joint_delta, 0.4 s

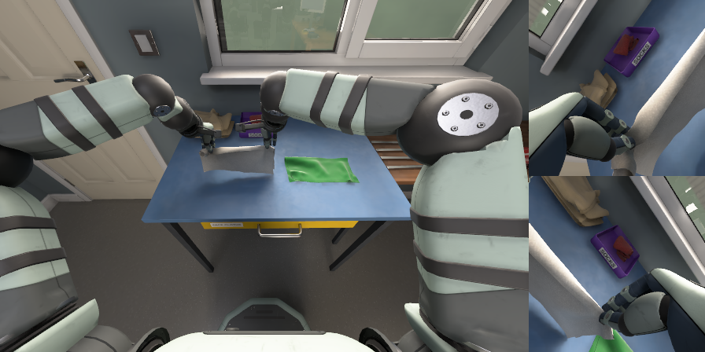R joints 133 3 59 78 59 -12 -16, 586 -8 968, -1 0 -100, 100 6 -1, 0, tips 13 33 105, 17 42 106, 4 43 105, -11 38 102. L joints 128 33 65 92 64 -2 -34, 584 177 952, -1 0 -100, -100 6 1, 0, tips 13 -31 105, 18 -43 106, 4 -44 106, -11 -38 102. Torso joints 597. Base. Head 0 49. Camera 133 1 1328, 66 0 -75, 0 -100 0

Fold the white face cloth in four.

R496494494482495495491500t501516494i499490496m500496498r500500500 L497497497490493501494500t501484494i498510496m500505498r500500500 B500500500
